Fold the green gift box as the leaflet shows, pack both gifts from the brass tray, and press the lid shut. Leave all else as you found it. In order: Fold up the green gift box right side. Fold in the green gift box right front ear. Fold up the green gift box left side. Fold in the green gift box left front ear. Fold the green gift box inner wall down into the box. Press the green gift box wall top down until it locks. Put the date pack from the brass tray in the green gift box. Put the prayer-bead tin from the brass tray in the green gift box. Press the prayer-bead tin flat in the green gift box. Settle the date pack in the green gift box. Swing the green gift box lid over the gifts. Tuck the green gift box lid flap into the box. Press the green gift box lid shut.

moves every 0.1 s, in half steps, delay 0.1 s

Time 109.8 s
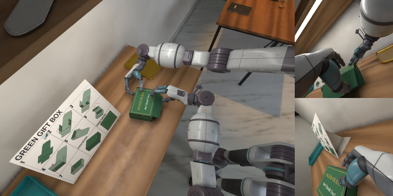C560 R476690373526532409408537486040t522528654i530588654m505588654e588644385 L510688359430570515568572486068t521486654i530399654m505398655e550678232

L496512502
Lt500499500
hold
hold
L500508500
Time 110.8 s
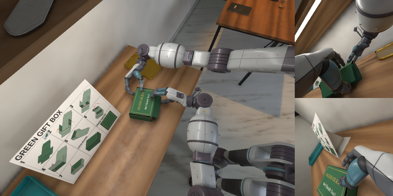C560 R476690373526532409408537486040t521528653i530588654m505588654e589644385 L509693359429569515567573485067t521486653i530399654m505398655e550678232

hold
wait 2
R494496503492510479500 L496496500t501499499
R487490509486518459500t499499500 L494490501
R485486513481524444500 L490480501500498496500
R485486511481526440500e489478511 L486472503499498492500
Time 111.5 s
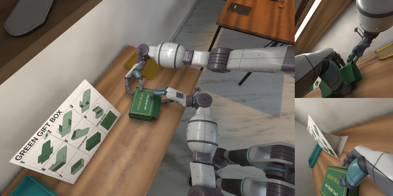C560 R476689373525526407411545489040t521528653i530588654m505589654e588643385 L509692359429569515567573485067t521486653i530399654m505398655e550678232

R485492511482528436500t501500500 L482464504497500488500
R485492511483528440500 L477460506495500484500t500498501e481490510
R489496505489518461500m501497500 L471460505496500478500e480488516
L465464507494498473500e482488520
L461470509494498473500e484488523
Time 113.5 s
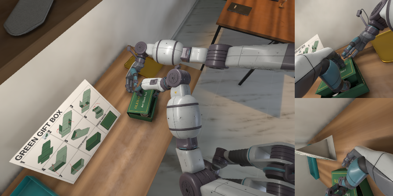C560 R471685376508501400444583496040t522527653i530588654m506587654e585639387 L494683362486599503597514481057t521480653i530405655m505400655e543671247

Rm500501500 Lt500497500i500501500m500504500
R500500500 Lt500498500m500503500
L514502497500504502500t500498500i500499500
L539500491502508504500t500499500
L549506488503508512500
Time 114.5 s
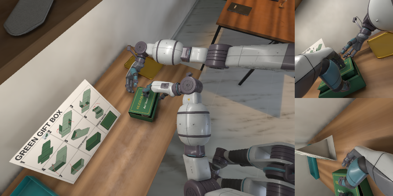C560 R471685376508501400444583496040t522527653i530588654m506588654e585639387 L503686360469595507592531478058t521481653i530403655m506402655e547675239

hold
hold
Lt500499500m500501500
hold
L500504500502500504500
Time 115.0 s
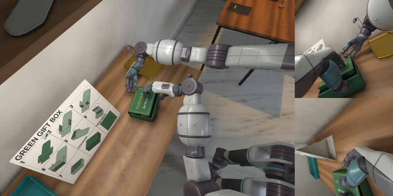C560 R471685376508501400444583496040t522527653i530588654m506588654e584639387 L503686360468594508592533478059t521482653i530403655m506402654e547675239

L500508502503500508500
R502502498 L496510502503500510500
R504502496 L488508503501500510500
R509502495 L488506503501500508500
R509502495 Lm500501500
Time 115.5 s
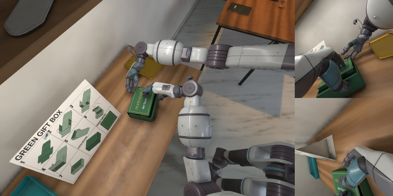C560 R471685375508501400444583496040t522527653i530588654m506588654e585639387 L501688361461592509589540478059t521482653i530403655m506402654e547675237

hold
R502500498 Lt500498499
L498500500
hold
Lt501498500m500499500
hold
R504500498 L500502500
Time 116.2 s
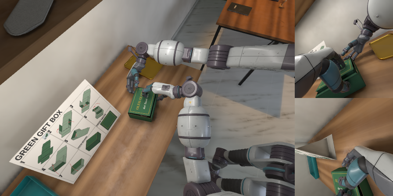C560 R472686375508501400444583496041t522527653i530588654m506588654e587640387 L501688361460591509589541479059t521482653i530403655m506403654e546675237

L500506500
L500514500t500497500
L500520500
R500502500 L500524500
L498522502m500501500
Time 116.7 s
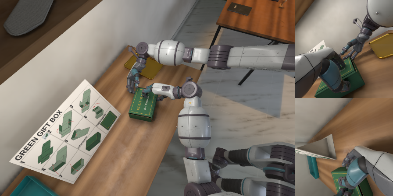C560 R473686375508501400444583496041t522527653i530588654m506589654e588641388 L501689361460591509589541479058t522481653i530403655m506402654e547676236

R500502500500500498500 Lt500499501m500502501
Rm500499500
hold
Rm500499500 L496518500m500503502
Lm500504502
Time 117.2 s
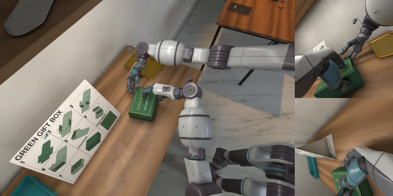C560 R473686375508501400445583497041t522527653i530588654m506589654e588640387 L501690361458590510588543479059t521481654i530403655m506401654e548676236

L496522502
Rm499499500 L496526502t500499499m500505502
L496530502
L494532499m501506502
Rm499498500 L494532499
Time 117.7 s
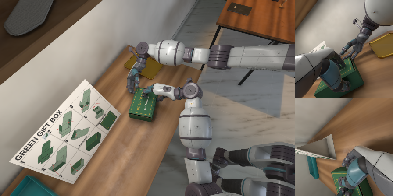C560 R473686375508501400444583497041t522527653i530588654m506589654e588640387 L501691361457590510587544479059t521481653i530403655m505400654e548676236

Lm501507502
L494532501t501500500
Rm499498500 Lm501508502
hold
R496502502 L492528501m501509502e494498497
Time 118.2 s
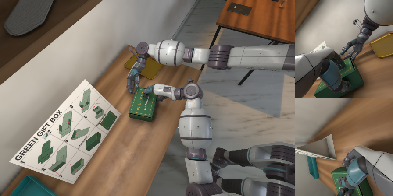C560 R473686375508501400444583497041t522527653i530588654m506589654e588641387 L501691361456589510587545479059t522481653i530403655m506400654e548676236

R492502501 L494516501
R488502503m499498500 L494504501m501510502
R486500505 L494494501
R488496505m500500501 L496488502m500510499
Rm501501500 Lt499499500
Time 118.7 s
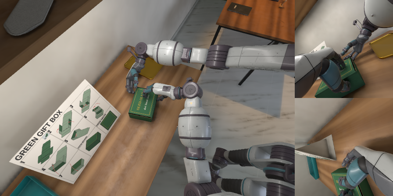C560 R471686375508501400445583496040t522527653i530588654m505587654e585640387 L501689361458590509588543479058t522482653i530403655m506405657e547676236

Lm500503498
L502500498m500495499
Rm500501500 Lm500493499
Lm500494500
hold
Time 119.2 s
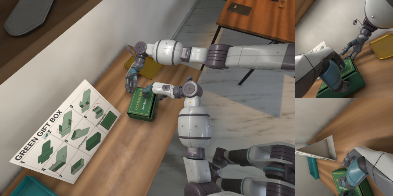C560 R471685375508501400445583496040t522527653i530588654m506588654e584639387 L501688361460591510589541479057t521481653i530403655m506405654e547676237

R500506500
R500508500 L502506500
hold
R502506498
hold
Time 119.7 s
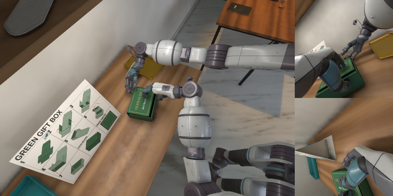C560 R470686375508501400445583496041t522527653i530588654m506588655e584639386 L501689361460591510589541479058t521481653i530403655m506403654e547676237

hold
hold
L504504496500500502500t500496500i500504500m500504500
L509504493501498506500t500495500i500505500m500505500
L511504493501498508500t500495500i500505500m500505500
L511504493503498508500t500496500i500505500m500504500
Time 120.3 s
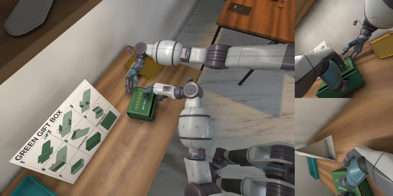C560 R471686375508501400445583496041t522527653i530588654m506588655e584639386 L502689360458590510588543479050t521477653i530407655m506407654e547676236

L511504493501498508500t500501500i500501500m499500500
R500502500 L511506491501498508500t500496500i500503500m500502500
L509504493503500510500t500499500e497502488
L509504493503500512500t500496500i500505500m500505500e495500486
L507504491503500514500t500496500i500505500m500505500
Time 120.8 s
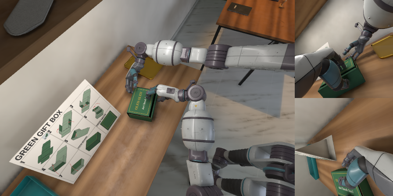C560 R471686375508501400445583496041t522527653i530588654m506588655e584639386 L504689358451586511584551481043t521474653i530411655m506411654e549677234

L507504493503500514500t500496500i500505500m500505500
R502502498 Lt500496500i500504500m500504500
R504502496 L500502500t500496500
R506500497 L496500502t500499500m500501500
R506502497 L496502502500500500500t500496499i500503499m500501499
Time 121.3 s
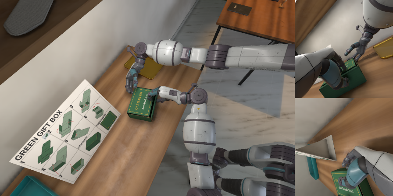C560 R471686375508501400445583497041t522527653i530588654m506589655e585639386 L504689357444582512580557482031t522468653i530418655m506417654e549677231

L498502500
Lt500495499i500504499m500502500
hold
hold
hold
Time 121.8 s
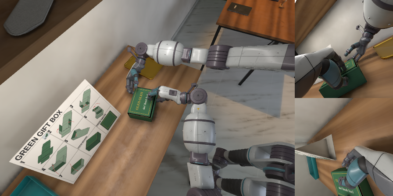C560 R472686375508501400445583496041t522527653i530588654m506589655e586640387 L504689357444582512580557482026t522466653i530422654m506418654e548677231

Rm499499499
hold
R500498500
R500496500m500498500
Lt500498500
hold
Lt500499500
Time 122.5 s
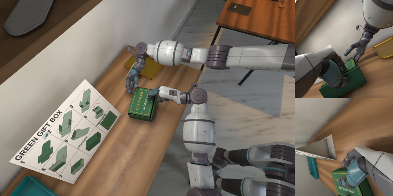C560 R472686374508501400445583497041t522527653i530588654m505589655e586640387 L504689357444582512580557482025t522466653i530422654m506418654e548677231

Li500499501
R502500500 L498502500t500501500
R504500498 L498500500i500498500m500499500
R506500499 L498502500t500502500i500499500
Rm501497499 L498506500m500499500
L500510500
L500514500t500498500i500501500m500501500
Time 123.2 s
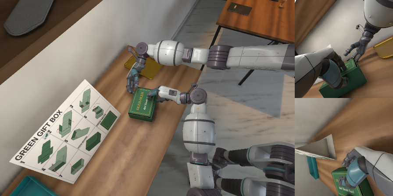C560 R472686374508501400445583497041t522527653i530588654m506589655e587641387 L504689357444582512580557482028t522467653i530420654m506418654e548677231

Rm500498500 L498518500t500496499i500503499m500502500
L498522502t500495499
Rm499498500 L498526502
L496528502
L494530501
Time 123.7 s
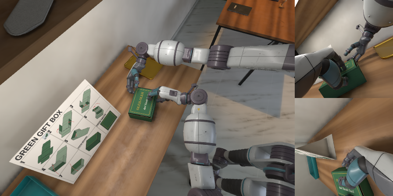C560 R473686374508501400445583497041t522527653i530588654m507588654e587640387 L504690357443581513579559483028t521466652i529419654m506416654e549677231

L494530501
Rm499498500
R498502500
hold
hold
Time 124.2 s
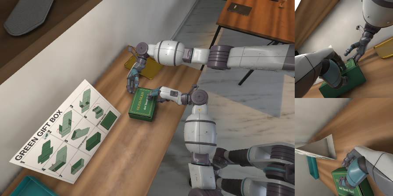C560 R472686374508501400444583497040t522527653i530588654m506587654e587640387 L505690357441580513578560483028t521464652i529418654m506415654e549677231

Rm499499500 L488524503496500480500
L486520503491500465500e495498510
Rm498500500 L484518503490502457500e493494515
L486520503488502457500e492496517
L488526503491502467500
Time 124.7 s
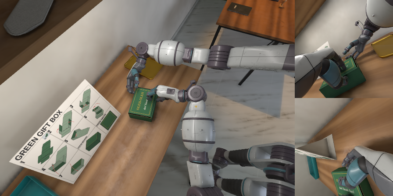C560 R472686374508502400444583497040t522527653i530588654m506588654e587640387 L504689357456589510587545481026t521464652i529419654m506416653e548677233

L492536501t500498500i500504500m500503501
L494542501t500499500
L494548501
L494552501
Rm500499500 L494554501
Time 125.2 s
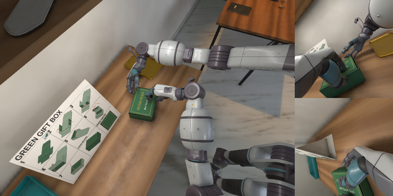C560 R473685374508502400444583497041t522527653i530588654m505589654e587641387 L504688357463592510590538480024t521464652i529421653m505418653e548676235

L494556501
hold
Rm500499501
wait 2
Rm500498500 L492544501
R494502503 L492532501
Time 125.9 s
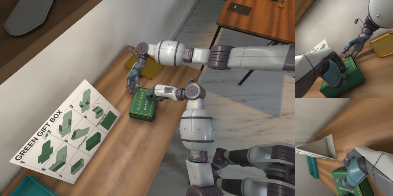C560 R473686374508502400444583497041t522527653i530588654m506589655e587641387 L504688357462592510590539480024t521463652i529420654m505418653e548677235

R492502503 L492522501i501502500
L492512501i501503500
R494500503 L494500501
Rm500501499 L496492500t500499500
R498502500 L500492500t500499500m500501500e494492503
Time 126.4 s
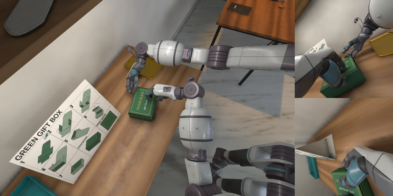C560 R472686374508501400445583497040t522527653i530588654m506587655e587641387 L503688357465593508591536479024t521464652i530421654m506419654e548677236

Rm500501500 Lt500502501i500495501m500498500
Lt500503501
L502508498t500502501
hold
hold
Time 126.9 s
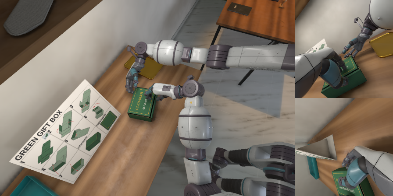C560 R471685374508501400445583497041t522527653i530588654m506589655e586640387 L503686357466594508591534479028t521466653i530418655m506418654e547676236

R502504500 L500502500
R502506500 L502502500
hold
hold
hold
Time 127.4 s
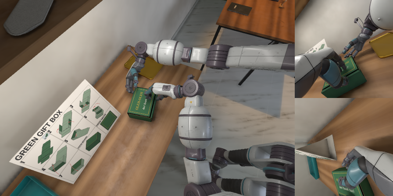C560 R471685375508501400445583497041t522527653i530588654m506589655e586640387 L503686358467594508592534479028t521466654i530418655m506418654e547676236

hold
hold
R502506498
R504508498
R504510498
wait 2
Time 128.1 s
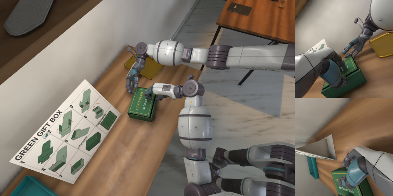C560 R472686375508501400445583496041t522527653i530588654m506589655e586640387 L503686358467594508592534479028t521466654i530418655m506418654e547676236

hold
R502502498m499499499 L504508498
R504502498 L506512499
L506518499
L504520500
L502522500
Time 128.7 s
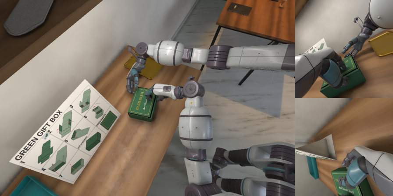C560 R472686374508501400445583497041t522527653i530588654m505588654e587640387 L504688357467594508592534479028t521466654i530418655m506417654e548676236

Rm501499500 L502526500
L500526500m500501501
Li500501500
hold
Rm499499501 L498524500i500502500m501503502
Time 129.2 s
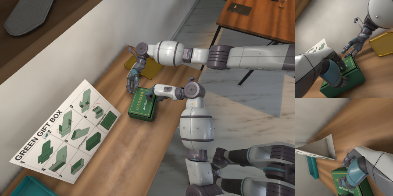C560 R472686374508501400445583497040t522527653i530588654m506588654e587640387 L504688357465593508591536479030t521466654i530416655m505416654e548676235

hold
L498520500498500496500
L500514502500500500500i499502499m501503502
L500506502502500504500i499502499
L500498504503500508500
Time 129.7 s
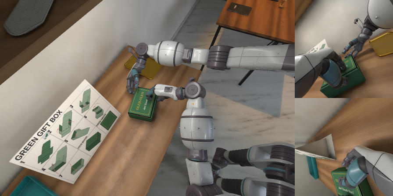C560 R472687374508501400445583497040t522527653i530588654m506588655e587641387 L504688357462592508590539479028t521466654i530419654m506417655e548677235

R502498502m500501500 L500496504i500499501m500502501
R506498501 L500496502502502502500
R508500499 Lm499499499
Rm500499499 L502500498500500500500
Lt500499499m500498499
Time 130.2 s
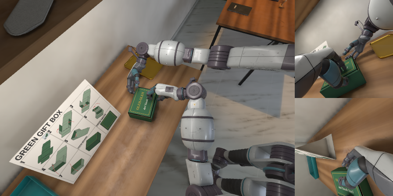C560 R473686375508501400445583497041t522527653i530588654m506589655e588641388 L504687358459591510588542479028t521467654i529418655m506419656e548677234

hold
R502504498
Rm500499500 L500504500
Lt501498500
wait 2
R500502500
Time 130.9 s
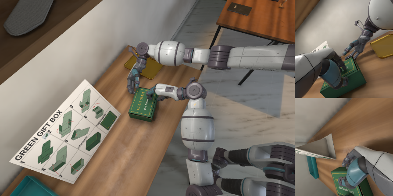C560 R473686374508501400445583497041t522527653i530588654m506588654e589641387 L504687358459591509588542480028t521466653i529418655m506418655e549677235

R500500500
hold
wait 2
L500508500e494498497
L500516500t500499500
L500520500
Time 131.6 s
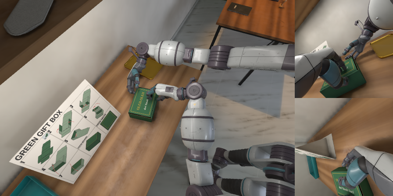C560 R473686374508501400445583496041t522527653i530588654m506588654e588641388 L504687358459591510588542480028t522466653i529418655m506418655e548677234

L500520500
L500526500
L498530500
Li501501499m500502501
Lm500503501
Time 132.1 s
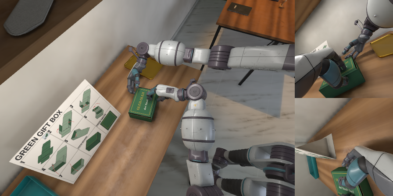C560 R473686374508501400445583497041t522527653i530588654m506589654e588641387 L505689358457590510588544480029t522466653i529417655m506415654e549677234

L494528501t500501500m500504501
L494528501
Lm500504502
L496516502499502494500t500501500i500501500m500503502
L500494502499506494500
R494500501 L493476507499506490500t500505500i500496500m500499502e483492507
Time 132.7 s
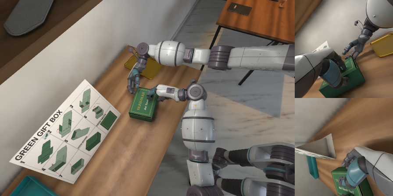C560 R474686374508501400445583497040t522527653i530588654m506588654e588641387 L505689358456589510587545480029t521466653i530417654m506416653e549677234

R490500503m499500501 L480458516497504484500t500508500i500492500m500494501
R486498503 L470456519498502482500i500492500m500491500
R488506503 L470478517497500484500m500494499
R488508503m501500499 L470500515497500488500t500502500
R486508505 L467502515497500490500
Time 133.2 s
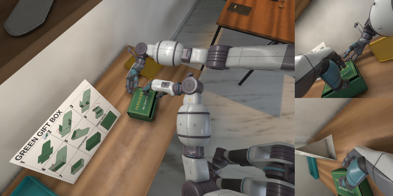C560 R471686375508501400445583496040t522527653i530588654m505588655e585640386 L501682361465593509590536477044t521474653i530410654m506410656e545674239

R488504503 L473500512499500492500
R494506499 L488502505498500496500
hold
hold
hold
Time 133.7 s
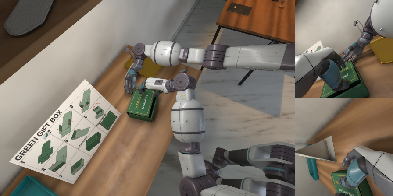C560 R469688375508501400445583496040t522527653i530588654m506588654e581638385 L496682363472596507593529476046t521475653i530409654m506409655e543673243

hold
hold
hold
R500502502
hold
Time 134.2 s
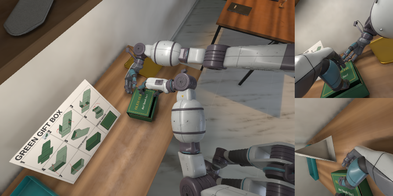C560 R469687375508501400445583496040t522527653i530588654m506588654e581638385 L496682363472596507593529476046t521475653i530409654m506409655e543673242

hold
hold
L502510502499500494500
R500502500 L503516506497500490500
L499518506497500490500
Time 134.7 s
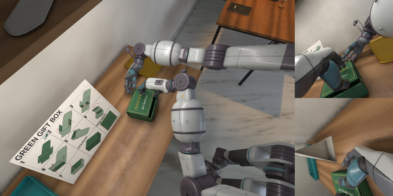C560 R469687375508501400445583496040t522527653i530588654m506588654e581638385 L496683363474596507593527476046t521475653i530409654m506409655e543673243

L496514504499500492500e494496503
L492512501
L492512501500500498500
L494512499
L496510500
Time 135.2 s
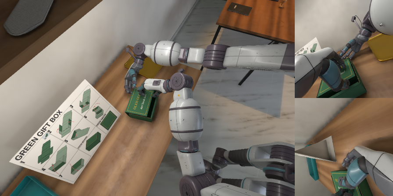C560 R469688375508501400445583496040t522527653i530588654m506588654e581637385 L495687364479598506594522476046t521475653i530409654m506409655e543672244

hold
L498502500
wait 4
L500498500
hold
hold
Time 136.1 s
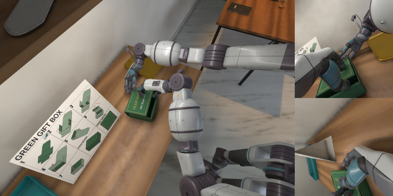C560 R469688375508501400445583496040t522527653i530588654m506588654e581638385 L495687364479597506594522476046t521476653i530409654m506409655e543672244

hold
R498502500 L509486495498500498500t500497500i500501500m500502500
R496504500 L517472486497500494500t500494500i500505500m500506500
L521472468497500490500t500491500i500508500m500509500
R496504500 L521486448497500486500t500489500i500510500
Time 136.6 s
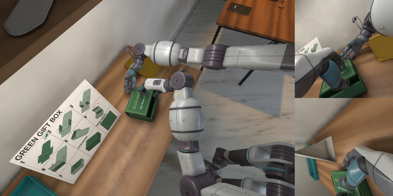C560 R468688376508501400445583496040t522527653i530588654m506588654e580637385 L497683362481598505595520475039t521472653i530412654m506413655e543672244

R496504500 L518496433495500486500t500496500i500504500m500506500
R494502499 L516498429495500486500t500497500i500505500m500505500e502510452
R496502500 L514498429495500486500i500501500m500502500e500508452
R496504500 L514504433495500484500t501492498i500506499m500502499e504508454
R496504500 L509514447495500486500t500498500i500501500m500501500
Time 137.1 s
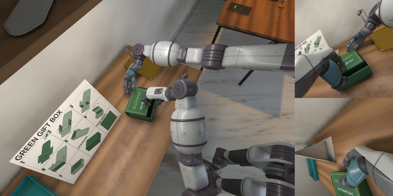C560 R467689375508501400445583496040t522527653i530588654m506588654e578636384 L502682346493600502597507475023t522464653i530421654m506421655e544675234

R496502502 L504522460495500488500t500497499i500502499m500502499
L500524480t499503501i500499501m500500501
L497518494t499501500m500499500
R500502500 L496514502
L494516501
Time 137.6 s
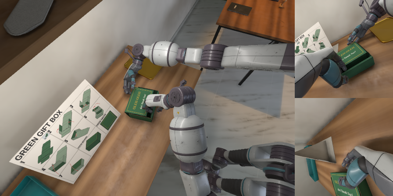C560 R467689376508501400445583496040t522527653i530588654m506588654e576635383 L503687339500600500597500475020t521462653i530422655m506422655e546676227

L496524502
Rm499501501 L498530502i500503499m500502500
Rm499502501 L496522502i500502499m500499500
L494514501t501495499i500505499m500501500
L494512501t501488497i500508498m500502499
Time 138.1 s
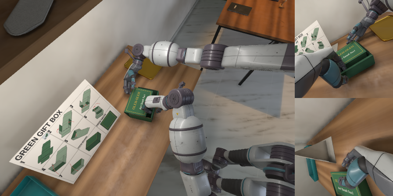C560 R467689375508501400445583497041t522527653i530588654m506588655e576635383 L502691339499600500597501475018t521462653i530424654m506423653e547677226

Lt502486496i500509497m500502499
Lt502483494i499511496m500504499
Lt502483493i499512495m500504499
Lt502484494
Rm499502500 Lm501505499
